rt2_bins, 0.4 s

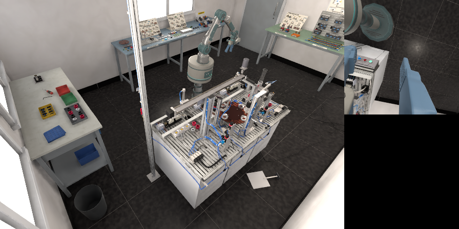R 110 453 1080, 0 0 -100, 0 100 0, 90. Base. Camera 1627 -1753 2240, -58 45 -68, 61 79 0

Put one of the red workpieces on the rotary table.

0 128 128 100 128 128 128 0 128 128 128
